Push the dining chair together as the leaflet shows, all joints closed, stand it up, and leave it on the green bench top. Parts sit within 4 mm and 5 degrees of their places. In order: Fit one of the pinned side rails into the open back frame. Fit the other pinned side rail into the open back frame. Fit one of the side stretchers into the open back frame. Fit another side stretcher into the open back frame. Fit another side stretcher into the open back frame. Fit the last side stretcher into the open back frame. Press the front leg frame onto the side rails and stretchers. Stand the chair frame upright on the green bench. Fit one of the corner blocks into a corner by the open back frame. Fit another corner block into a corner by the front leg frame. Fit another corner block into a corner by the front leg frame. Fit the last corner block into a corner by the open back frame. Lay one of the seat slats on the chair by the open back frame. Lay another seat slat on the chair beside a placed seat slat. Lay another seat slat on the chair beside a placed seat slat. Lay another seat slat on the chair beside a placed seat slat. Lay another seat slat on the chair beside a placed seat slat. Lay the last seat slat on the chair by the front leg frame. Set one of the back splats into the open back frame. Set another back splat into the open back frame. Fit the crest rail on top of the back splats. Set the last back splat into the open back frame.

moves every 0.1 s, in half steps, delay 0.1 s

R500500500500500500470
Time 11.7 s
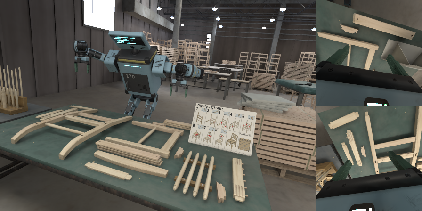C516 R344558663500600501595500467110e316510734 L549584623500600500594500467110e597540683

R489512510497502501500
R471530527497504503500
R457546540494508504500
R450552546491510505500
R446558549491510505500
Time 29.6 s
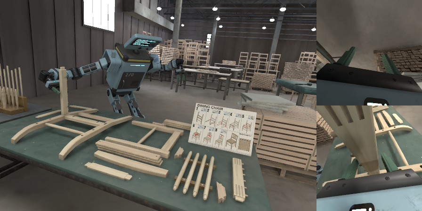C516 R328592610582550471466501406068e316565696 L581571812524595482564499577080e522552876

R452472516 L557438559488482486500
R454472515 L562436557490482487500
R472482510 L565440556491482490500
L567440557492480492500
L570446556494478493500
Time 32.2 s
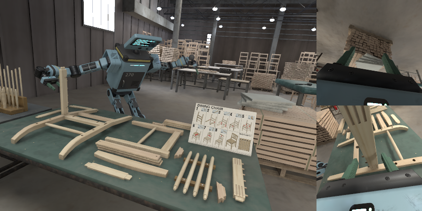C516 R317586616581550469464501407068e316561698 L636555853547588491519500598080e543542864

B515519468
B518522462
B520525456
B523528451
B526531446
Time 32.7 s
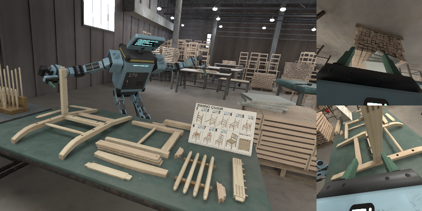C516 R311586632576550459452501412068e321561715 L659555824545588485532500595080e571542846

B528533443
B529534440
B530535438
B531536435
B531537435
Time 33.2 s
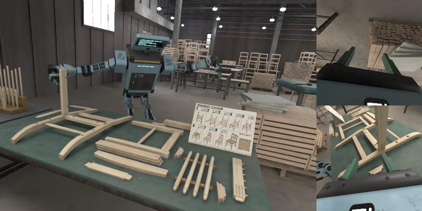C516 R306586659565550443434501425068e334561738 L688555769541588475552500585080e607542809

B531537436
B530536437
B530535438
B528533441
B526531444
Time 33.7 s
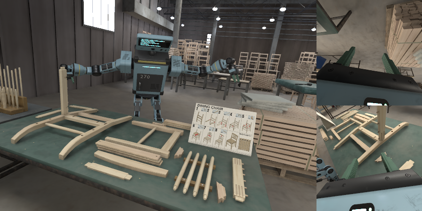C516 R307586689550550429418501443068e353561759 L704556706534588466571500570080e635542765

B525529448
B522527453
B520524458
B517521464
B514517471
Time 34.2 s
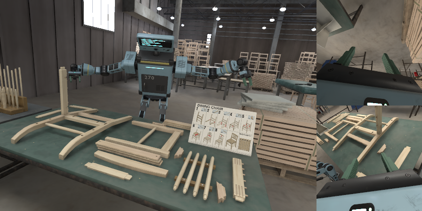C516 R312586711536550421409501459068e369561771 L706556656527588461582500557080e648542729

B510513478
B506509485
B503505492
B501502496
B500503496
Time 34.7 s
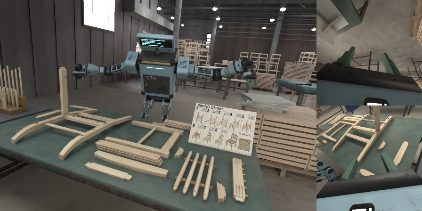C516 R315586718531550419407501464068e374561774 L705556639525588459586500551080e650542718

B500506491
B500511486
B501515481
B501518476
B501521471
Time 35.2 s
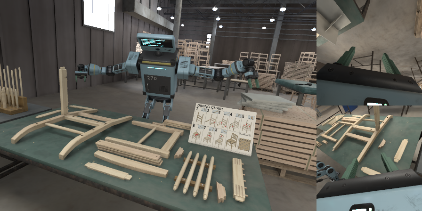C516 R319586727528550418405501469068e382561780 L704555629523588458588500547080e655542708

B500523468
B501526464
B501529461
B501532457
B501534454
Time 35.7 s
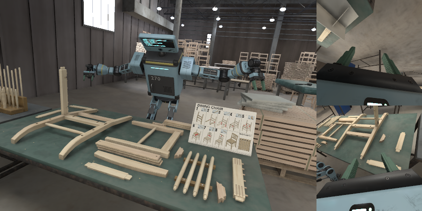C516 R332586748516550415402501481068e403561794 L701555601517588455594500535080e663542685

B502535451
B502536450
B502538448
B502539447
B502539447
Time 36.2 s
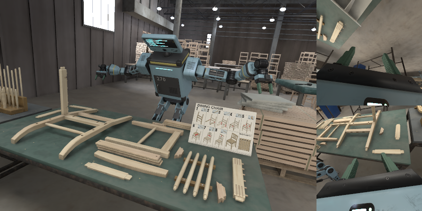C516 R355586776500550413400501500068e433561808 L690555562508588453599500517080e668542652

B502539446
B502539446
B502539447
B502538448
B502537449
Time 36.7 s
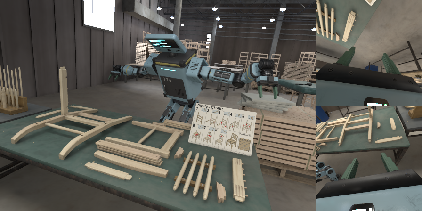C516 R385586800483550415402501520068e468561816 L671555524499588452600500497080e667542616

B502536451
B502534454
B501531457
B501529460
B501526464
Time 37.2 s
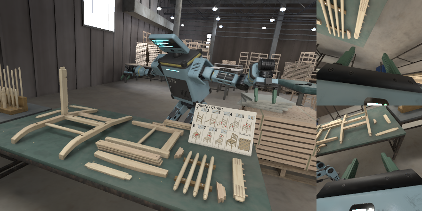C516 R414586816468550419407501537068e498561817 L648556494490588453598500480080e660542587

B501524468
B500521472
B500518476
B500514480
B500510485
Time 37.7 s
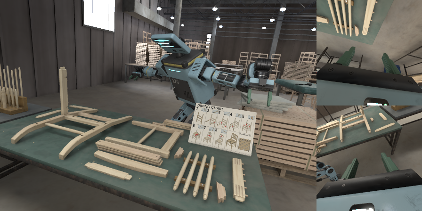C516 R434586823460550423412501547068e516561815 L631556478485588454595500469080e654542570

B500507490
B500504495
hold
hold
L497504501
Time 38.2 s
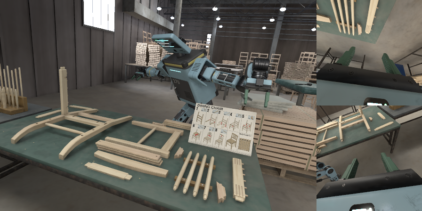C516 R439586825458550424413501549068e519561815 L627556475484588455594500467080e653542567

L491530505499498502500
L486558507497496503500
L487578501497496503500
L489586491497496503500
L492594483
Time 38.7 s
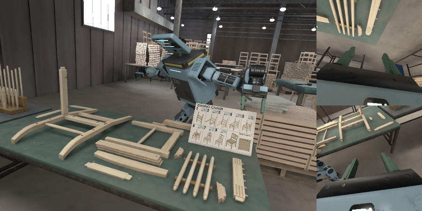C516 R439586825458550424413501549068e519561815 L624568475484587453595501469080e656547571

L496600479e499510502
L501602478e496506498
L502602481e492510494
L500604485500502500500e489510491
L499604491e489508491
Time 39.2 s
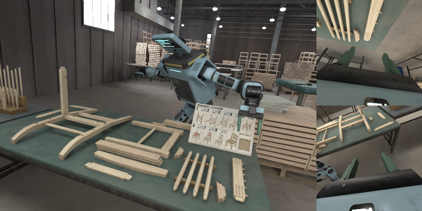C516 R439586825458550424413501549068e519561815 L623596470484586452595501470080e654549570

L501604498503504499500
L499602502503504499500
L499598506502504496500
L500592511502504496500
L496584514
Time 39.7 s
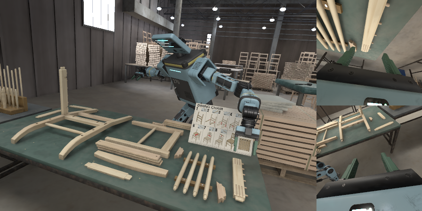C516 R439586825458550424413501549068e519561815 L623623470484587454594500467080e650554567

L496572514
L498542510
L500516504e496500494
hold
hold
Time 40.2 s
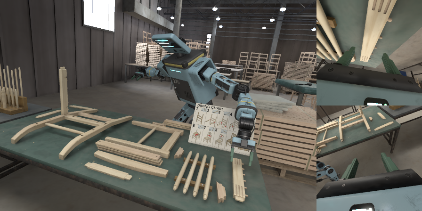C516 R439586825458550424413501549068e519561815 L623635472484588455594500466080e647556566

L497514497
L495530491502502501500
L494536489
L493536491
L495538491
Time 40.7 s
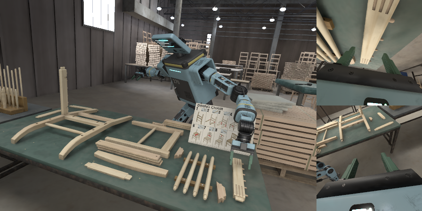C516 R439586825458550424413501549068e519561815 L622641470483588455594500465080e642562564

L496538489
L497536492
L497532492
L496530494
L496524494
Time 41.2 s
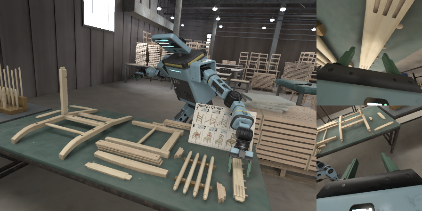C516 R439586825458550424413501549068e519561815 L621651468483588455594500466080e632571562

L497514497
hold
hold
L500502500500500500460
L500502500500500500460
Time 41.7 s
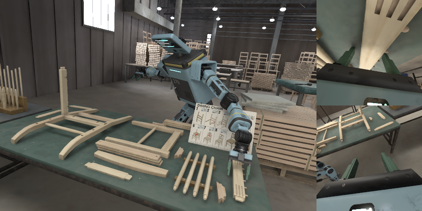C516 R439586825458550424413501549068e519561815 L621653467484588455594500466079e630572562

L502502501500500500460
L502502501500500500460
L502502501500502500490
L500502500500500500490
L500502500500500500490
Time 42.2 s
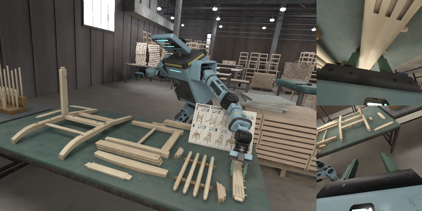C516 R439586825458550424413501549068e519561815 L621653467483588455594500465050e630572562

hold
hold
L503480499
L503456499
L502432496
L497424501499498502500
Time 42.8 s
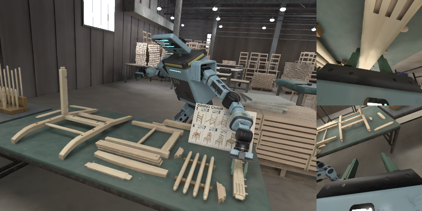C516 R439586825458550424413501549068e519561815 L621647467484588455594500465050e637566562

L486432503501494507500
L472450505505490513500
L459468509509484519500e508476497
L449478508511480524500e500486496
L443482510512476527500
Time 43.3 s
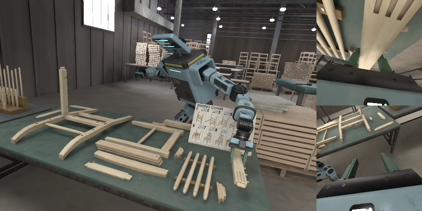C516 R439586825458550424413501549068e519560815 L614634469478588458596512475050e642557562

L442482512512476527500
L442480512513478525500
L442480512515478526500
L442478512515476526500
L442478514515476526500
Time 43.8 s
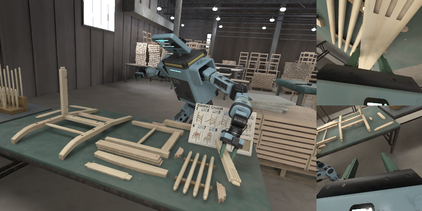C516 R439586825458550424413501549068e519560815 L599629472466586463593537500050e641556561

L440476513516478524500
L440474513518480525500
L438472513518480525500
L442472514519478526500
L439470515519478526500e493490491
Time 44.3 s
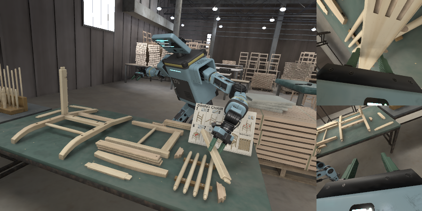C516 R439586825458550424413501549068e519560815 L583623476453583468580555526050e640556560

L439470515520480524500e492490492
L438468517521480522500e491492492
L439466515523480523500e490494493
L438464517523482523500e489494491
L440464518523482523500
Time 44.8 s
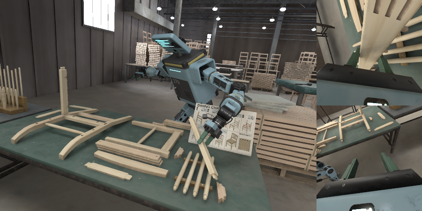C516 R439586825458550424413501549068e519560815 L566615480442577475559562552050e637553558

L440462518523482523500
L440460518525482522500
L439460520526484520500
L441458520526484520500
L443458521526484520500
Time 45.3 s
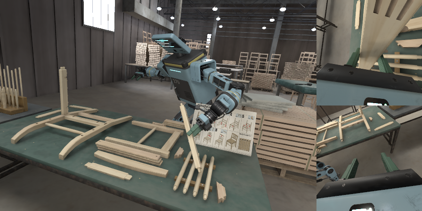C516 R439586825458550424413501549068e519561815 L550605485431570482537556574050e634552556

L442456523528484521500
L442456523528486521500
L447456523529486519500
L446454525530486517500
L448452525530488517500
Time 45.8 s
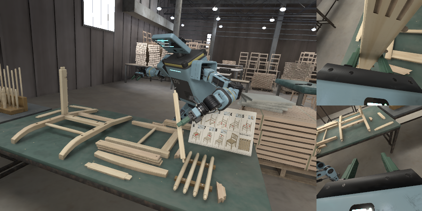C516 R439586825458550424413501549068e519561815 L535593491421561489516538591050e630552554

L451452527530488517500
L453454528530490515500
L458454528529490513500
L460458526528492512500
L468470523523492512500
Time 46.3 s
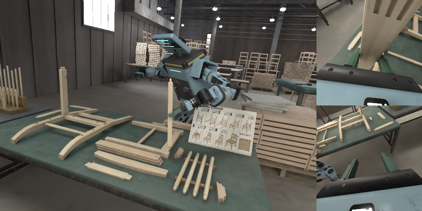C516 R439586825458550424413501549068e519561815 L523581499415552497503512599050e627553553

L475482518519494511500
L486490512511498505500
L496496505504500502500
L500498500
hold
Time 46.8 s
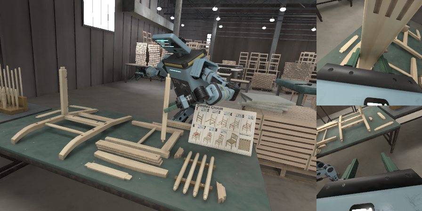C516 R439586825458550424413501549068e519561815 L518578502412547500500500600050e625555553

hold
hold
B501497497
B503493493
B506487487
B508481482
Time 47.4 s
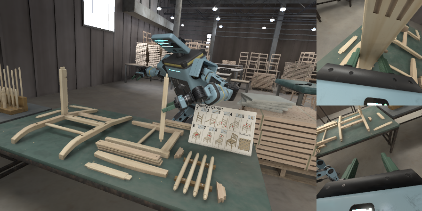C516 R439586829456550425414501551068e519561818 L513578505412547502502500600050e620555553

B510476478
B512473474
B513469471
B514466468
B515464466
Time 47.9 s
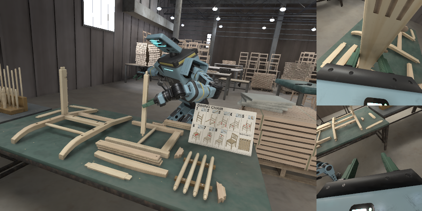C516 R441586853449550430419501559068e519561834 L481578523413547510512500599050e593555561

B515463464
B515463464
B515463465
B515464466
B514467468
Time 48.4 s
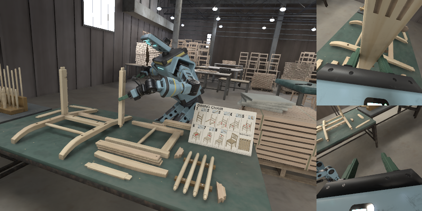C516 R446586884440550437428501569068e522561855 L443578552415547522525500597050e559555574

B512470471
B511473474
B510477478
B508482483
B505488488
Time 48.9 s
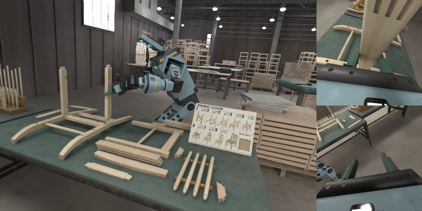C516 R453587905435550443434501576068e525561869 L419578575417548529533500594050e537555586

B503493493
hold
hold
hold
hold
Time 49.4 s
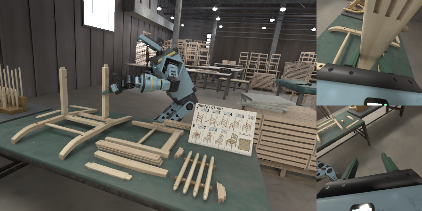C516 R454586908434550444435501576068e526561870 L416578577417547531535500594050e534555587

hold
L502516501
L502530501
L502524501
hold
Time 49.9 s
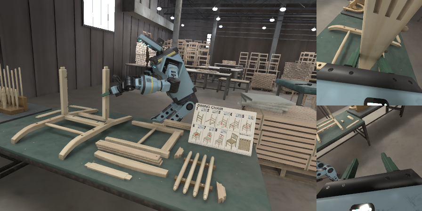C516 R454586908434550444435501576068e526561870 L416583577417547531535500594050e534557588

L502498501
hold
hold
hold
L499502497499502502500
L500506496
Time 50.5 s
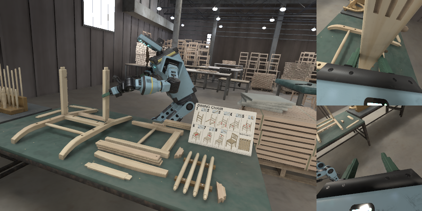C516 R454586908434550444435501576068e526561870 L417583577417547531535500594050e534557588

L502510496
L501510498
L500510500
L499510502
L500510500
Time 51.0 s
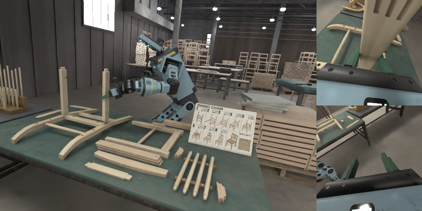C516 R454586908434550444435501576068e526561870 L416586577417547531535500594050e533559589

L500508500
L502506501
L502506501
L500506500
L500508500
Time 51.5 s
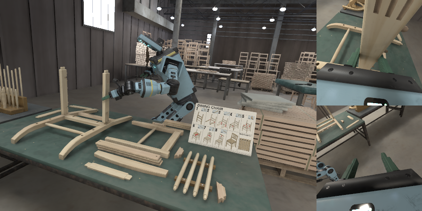C516 R454586908434550444435501576068e526561870 L417588577417547531535500594050e533560589

L500510500
L500510500
L500510500
L500510500
L501510498
